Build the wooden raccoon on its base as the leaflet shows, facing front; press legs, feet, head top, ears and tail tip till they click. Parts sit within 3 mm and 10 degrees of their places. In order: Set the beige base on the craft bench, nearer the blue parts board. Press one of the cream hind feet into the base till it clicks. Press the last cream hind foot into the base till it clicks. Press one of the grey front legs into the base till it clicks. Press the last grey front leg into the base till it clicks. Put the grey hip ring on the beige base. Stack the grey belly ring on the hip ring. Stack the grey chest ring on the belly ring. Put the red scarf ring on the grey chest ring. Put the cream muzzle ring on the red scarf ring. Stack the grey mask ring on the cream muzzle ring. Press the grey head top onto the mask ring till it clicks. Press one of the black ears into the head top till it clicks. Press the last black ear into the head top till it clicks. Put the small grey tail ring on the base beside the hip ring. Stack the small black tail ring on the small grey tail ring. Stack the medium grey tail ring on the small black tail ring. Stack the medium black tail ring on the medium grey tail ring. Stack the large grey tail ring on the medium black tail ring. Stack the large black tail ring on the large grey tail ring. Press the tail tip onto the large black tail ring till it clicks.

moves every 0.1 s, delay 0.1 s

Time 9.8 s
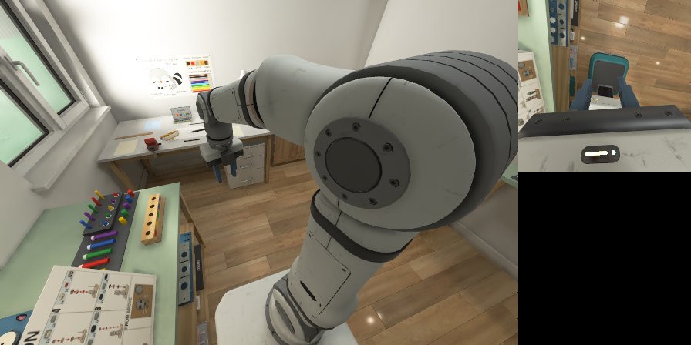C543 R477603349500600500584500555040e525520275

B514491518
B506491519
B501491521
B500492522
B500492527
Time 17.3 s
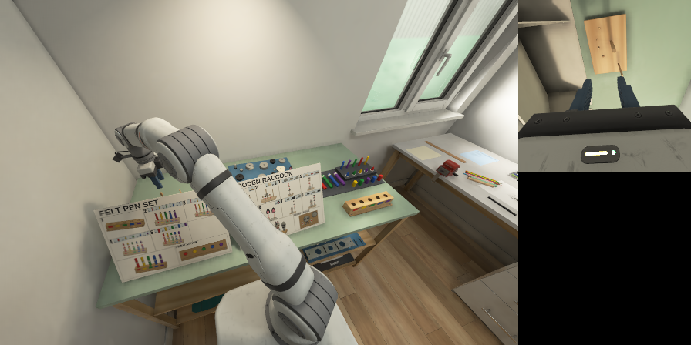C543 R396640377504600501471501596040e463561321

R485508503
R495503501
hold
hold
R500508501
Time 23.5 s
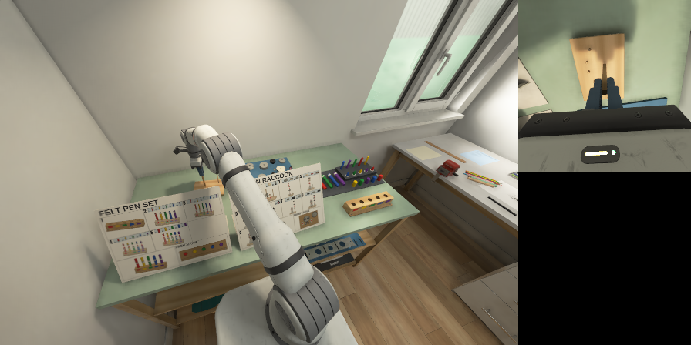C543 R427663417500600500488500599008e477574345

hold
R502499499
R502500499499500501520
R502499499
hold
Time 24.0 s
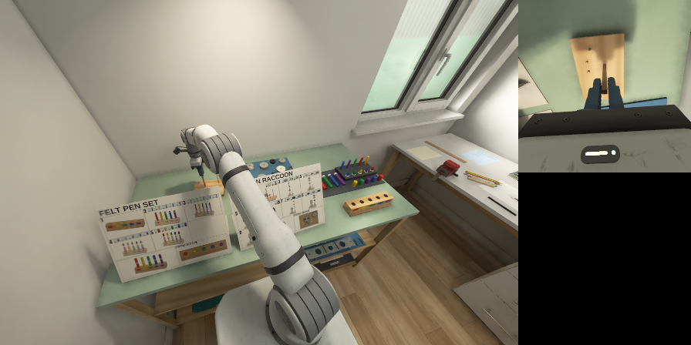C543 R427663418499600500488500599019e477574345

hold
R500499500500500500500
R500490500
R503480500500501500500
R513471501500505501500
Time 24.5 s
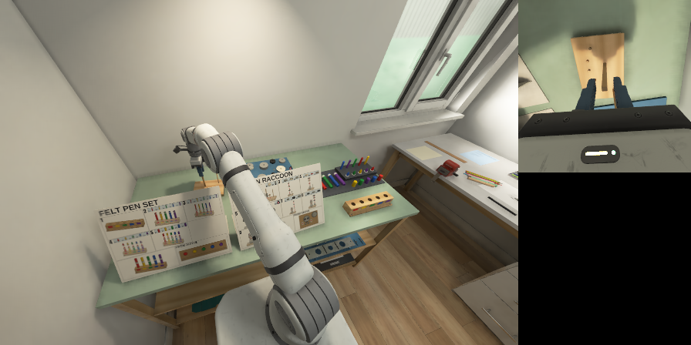C543 R428659417499600500488500599028e478572344

R527470503500509503500
R541482506500513505500
R551500508500516505503
R557513509500519505500
R559516509500520506500
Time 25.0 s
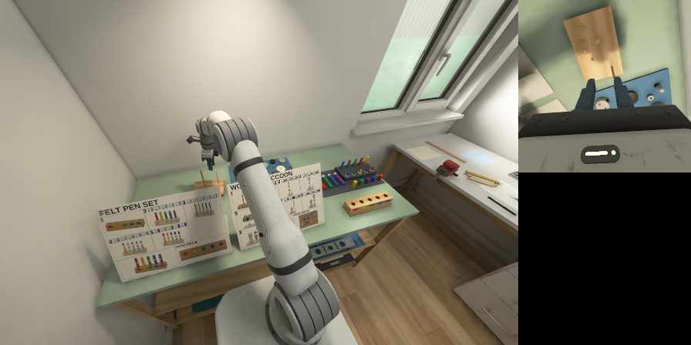C543 R448654420492600501512500599031e491560343

R561517509501520506500
R561518509502520506500
R561518509502520506500
R560517509503520506500
R557519509503519505503
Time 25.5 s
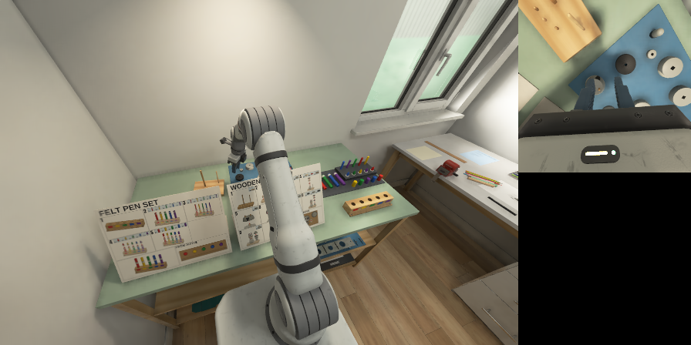C543 R478663425482598509545500589031e508554344

R550522507502517504500
R534524505502511502500
R517523502501505501500
R504515500
hold
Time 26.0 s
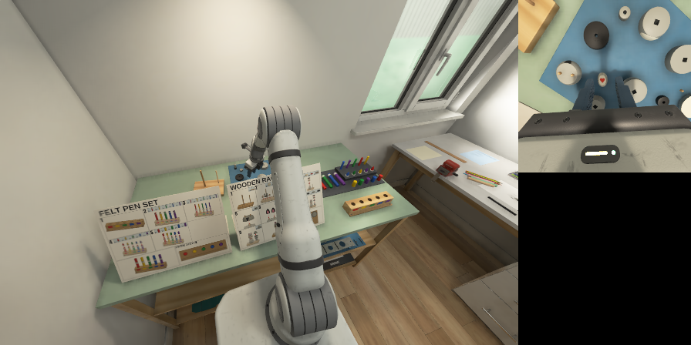C543 R493673426480597514559500581034e515556347

hold
R500499500
hold
hold
hold
hold
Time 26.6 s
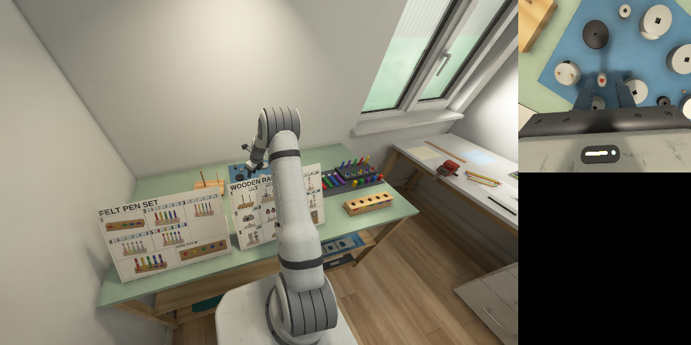C543 R493674426480597514559500581034e515557348

hold
R499500501
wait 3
R500509498500502499500
R500518497500503499500
R499527495500504499500
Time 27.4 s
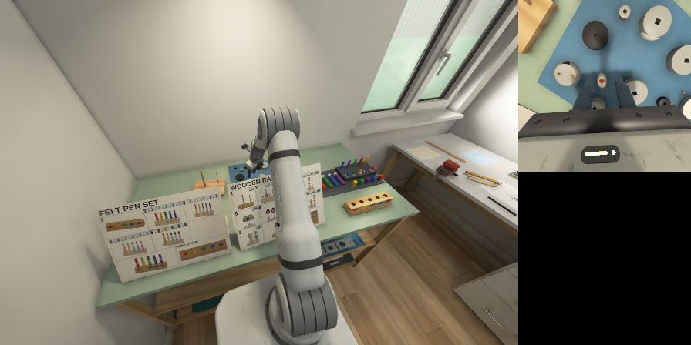C543 R492676427481597515560500580034e514558349

R499529496500504500500
R499527497500503500500
R499522499
R500512499
R500504499
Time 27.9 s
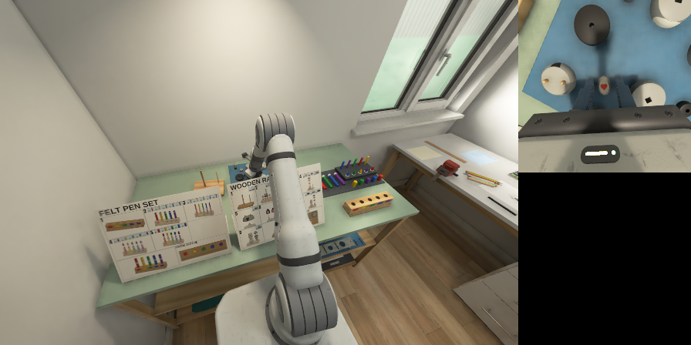C543 R492688425482597515564500577034e513564353

hold
R500499500500500500478
R500500500
hold
R500500500
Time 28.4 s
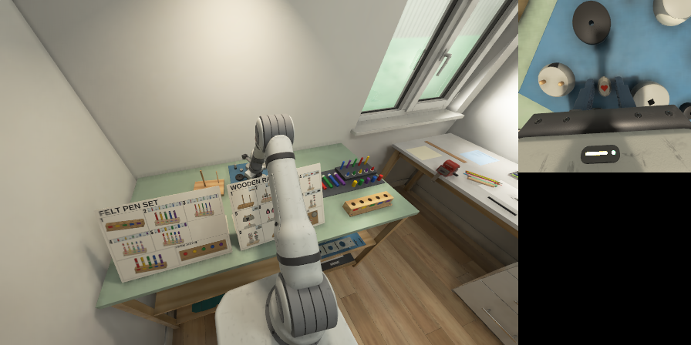C543 R492689425482597515564500577029e513564353

hold
hold
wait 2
R500489500
R497477499500501500500
R483466496500505500500
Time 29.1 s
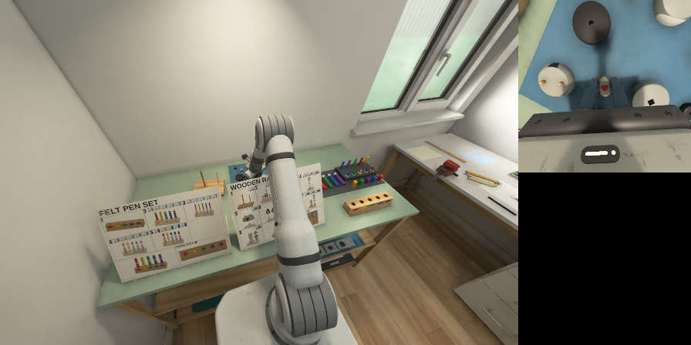C543 R492688425482597515564500577021e513564353

R467464492500510500500
R451465490500514500500
R444467488499516500500
R441468487499517500500
R440469487500518500500
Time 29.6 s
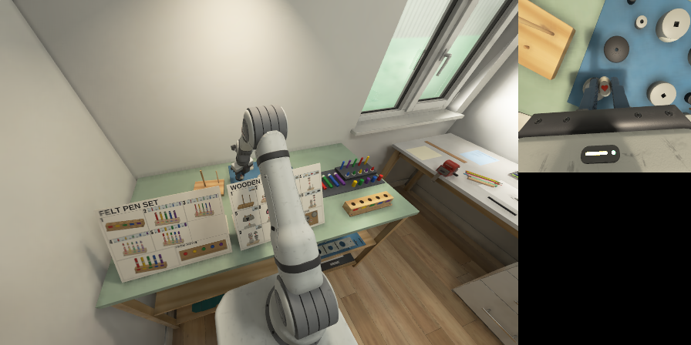C543 R475671422485597519576499565021e504554343

R440469487500518501500
R441469488500518501500
R441469488500518501500
R442470487500517500500
R444476487500516500500
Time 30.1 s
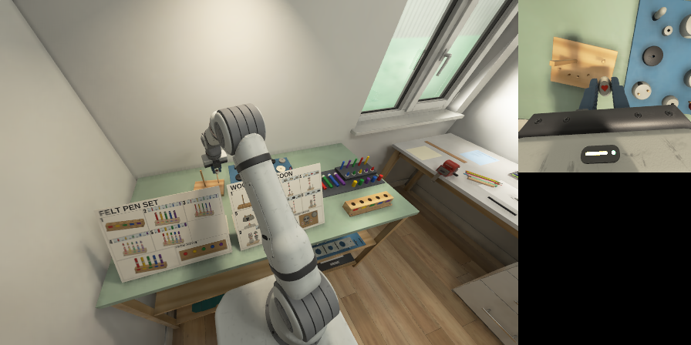C543 R445656416491597523592500538021e490551334

R448484489500515501500
R455503491500514501500
R463521492500511501500
R477538495500507500500
R489545498
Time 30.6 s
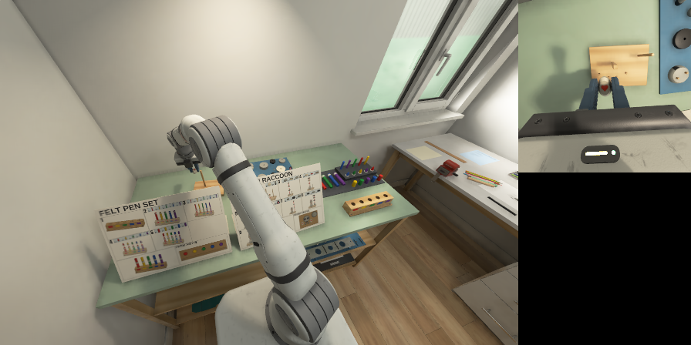C543 R419654411497597524599500513021e475560332

R497548500500501500500
R499547500
R500540500
R501530500
R501516500
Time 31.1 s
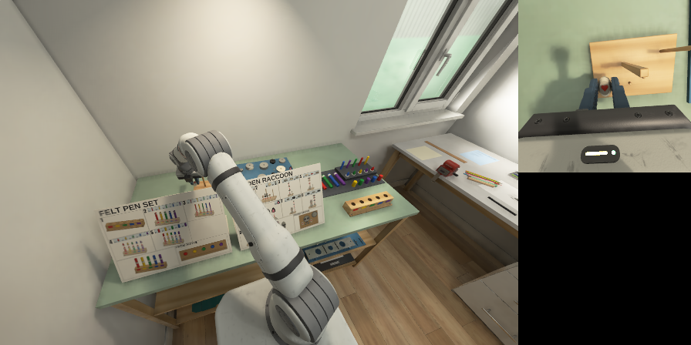C543 R418675410498597524599500511021e471569336

R500506499
hold
hold
hold
R500505499
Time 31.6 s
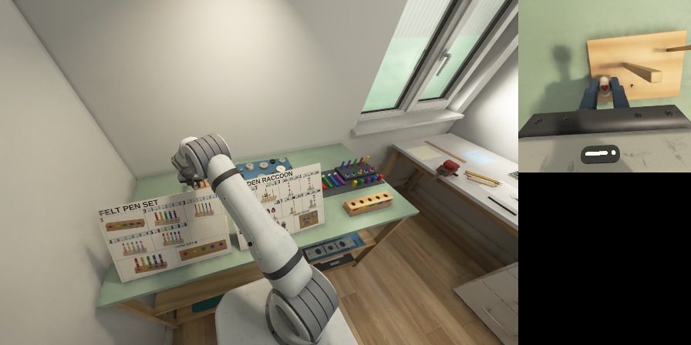C543 R418679410497597524599500512021e470571337

R500509499
R500511499
R500509500
R500507499
R500505500
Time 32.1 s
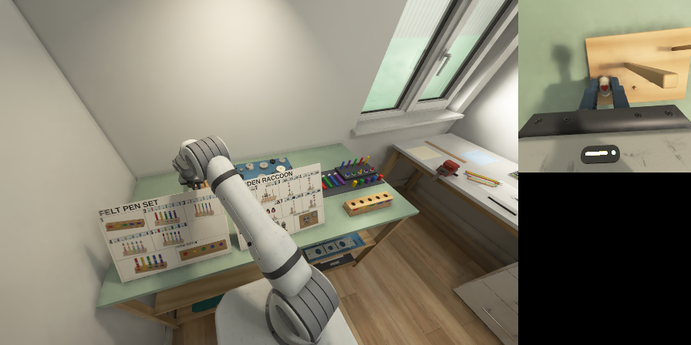C543 R418683410497597524599500512021e469573338

R500503500
R500501500
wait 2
R500501500
R500503500500500500510
R500502500500500500508
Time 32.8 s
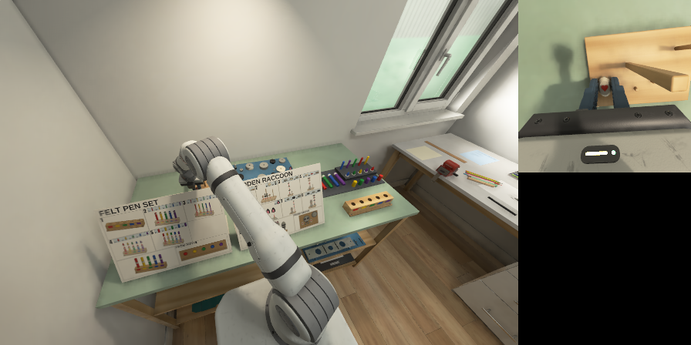C543 R418685410497597524599500512021e469574338

hold
hold
hold
R500496500
R500491500
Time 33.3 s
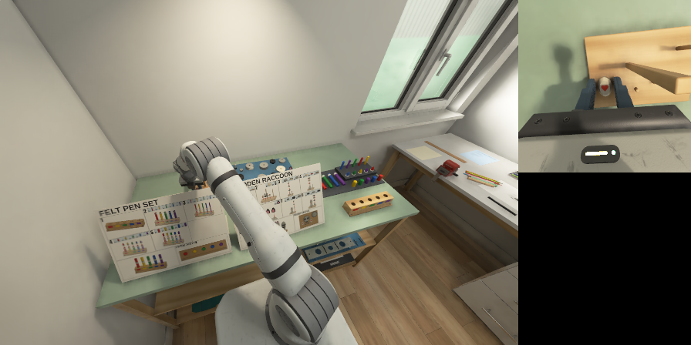C543 R418685410497597524599500512029e468574338

R500488500
R501489499
R501493499
hold
R500499500
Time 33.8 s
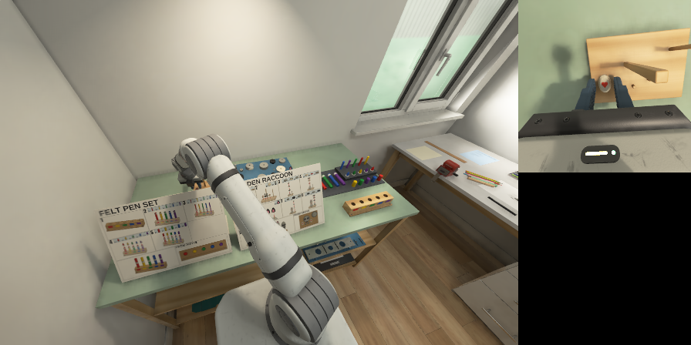C543 R418681410497597524599500512029e469572337

R500500500500500500483
R500500500
hold
hold
R500500500
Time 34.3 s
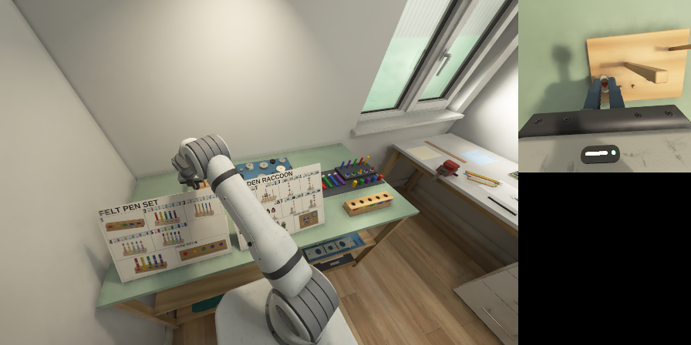C543 R418681410497597524599500512012e469572337

R500504501
R500508501
R500511501
R500512500
hold
R500512501
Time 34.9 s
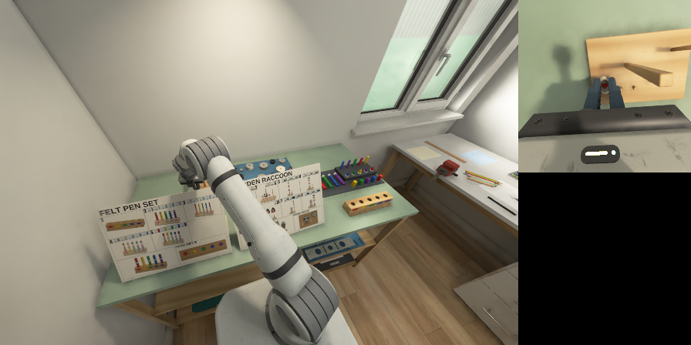C542 R417682411497597525599500512012e468573339

hold
hold
R500501501
R500489501
R500469501
R501450499500500500500
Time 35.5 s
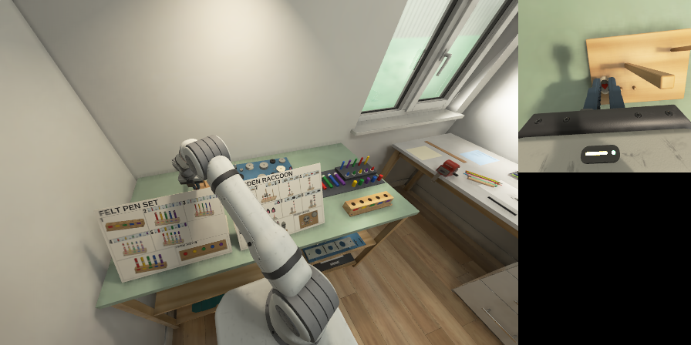C543 R418681410498597524599500512012e470572337

R501442499
R505446500500502500500
R520458502500507500500
R538472503500514500504
R554490504500519500500
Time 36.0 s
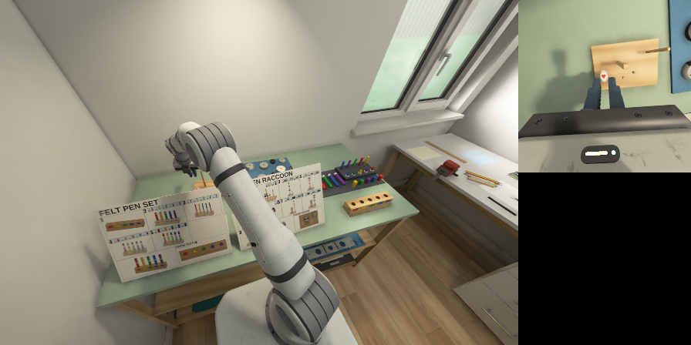C543 R421657411498597524600500508012e476560332

R562503505500522500506
R566511505500523500500
R567511505500524500500
R567511504499524499500
R567511505500524499504
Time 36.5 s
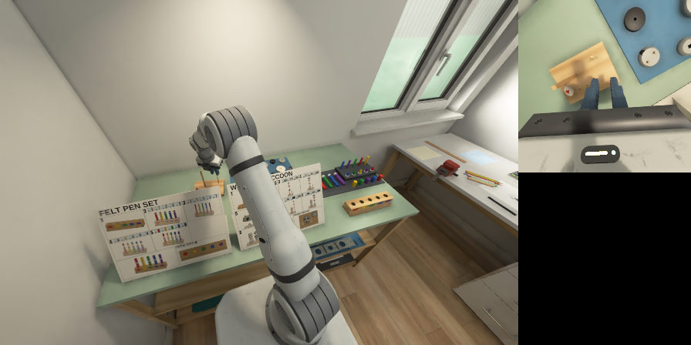C543 R454658413507597523595501467018e491550333

R567512505500524499500
R568511505500524500500
R568510504500524500500
R567511504500524499503
R566511505500524499500
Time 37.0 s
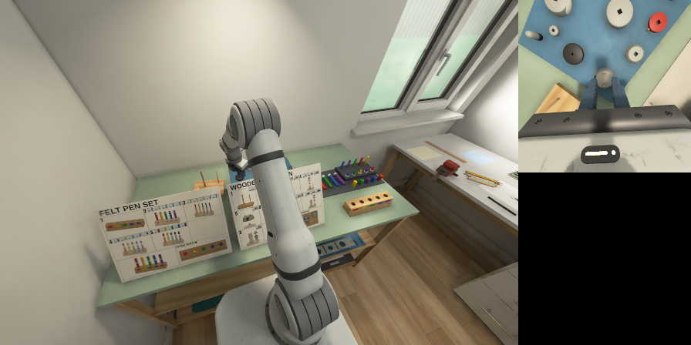C543 R488663415516597518573501432025e504548337

R567511505500524499500
R567511505500524500500
R567511504500524500504
R566510505500524499500
R566510505500523499500
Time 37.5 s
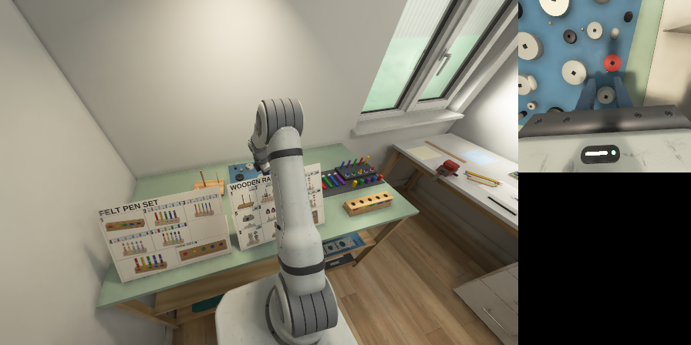C543 R521669417522597510539500408029e518551343

R566511505500523499500
R566511504500523499504
R562513504500522499500
R555515504500520500500
R537520503500513500500
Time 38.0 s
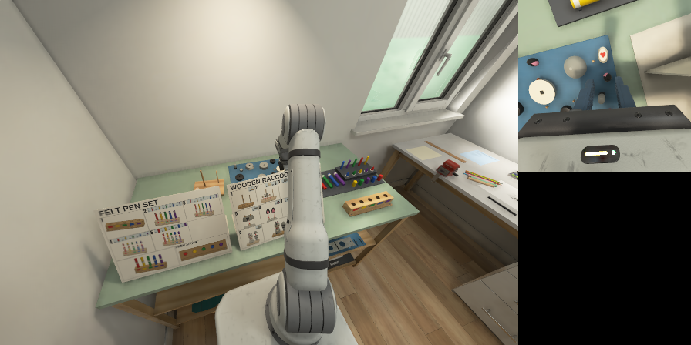C543 R553675419525597500501500400033e534558350

R519521501500507499500
R505515500501502499500
hold
hold
hold
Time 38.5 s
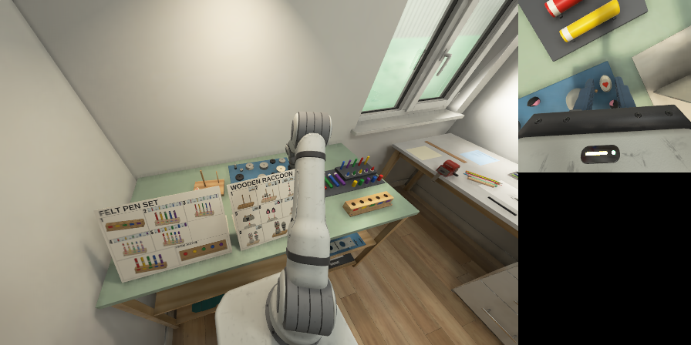C543 R560682419525597498491500400033e537562352

hold
R499507500499499500500
R498513499
R498518499
R499516500
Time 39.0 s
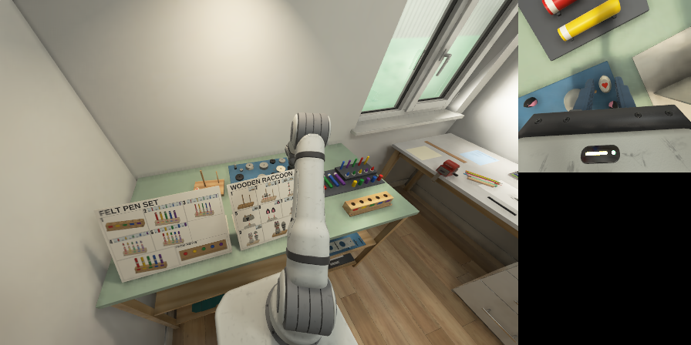C543 R560685419525597498492499400033e537564354

R500511500
hold
hold
R500499499500500500479
hold
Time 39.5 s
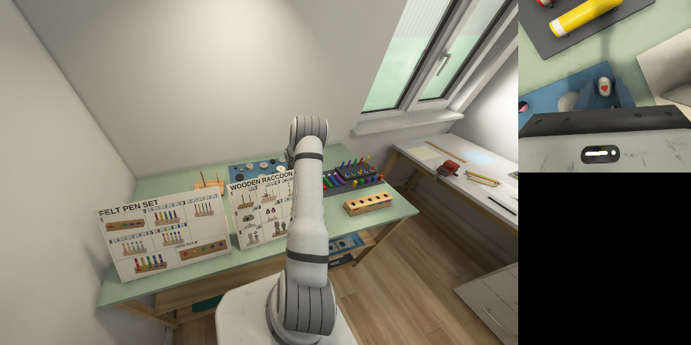C543 R560689419525597498492500400033e537566355

hold
hold
hold
hold
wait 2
R500489500
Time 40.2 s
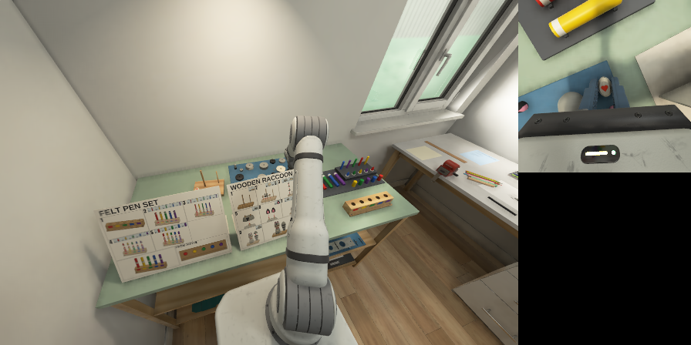C543 R560689419525597498492500400021e537566355

R498478500500499500500
R488465499500495500500
R476462498500491500500
R460470498500485500500
R448484497500480500500
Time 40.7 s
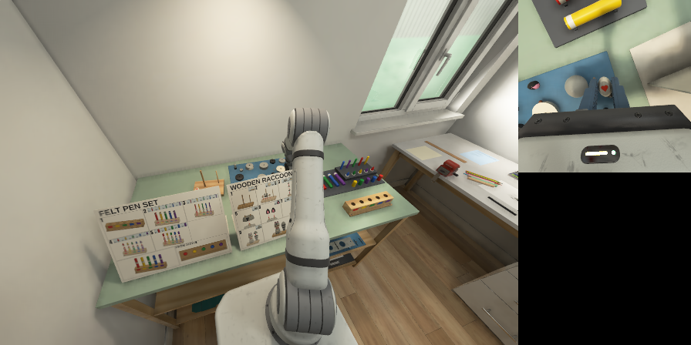C543 R554675419525597500501500400021e534559350

R438495496500476500500
R434497496500475500500
R433498495500475500500
R433498496499474501500
R432499496499474501500
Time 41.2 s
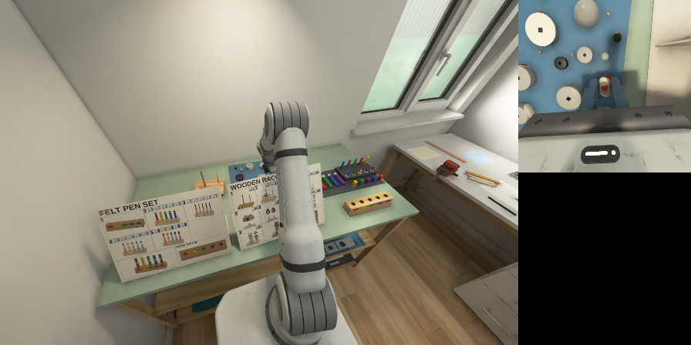C543 R519673417523597511545499411021e515552344

R432498496500474501500
R432498495500474500500
R432498495500474500500
R432498496500474501500
R432498496500474501500
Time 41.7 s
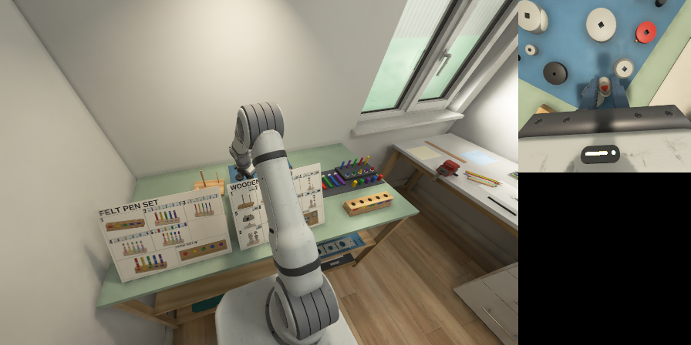C543 R488672415517597519577499436021e503552341

R432498496500474501500
R432498495500474500500
R432498496500474501500
R434499496500474501500
R442507496499477501500
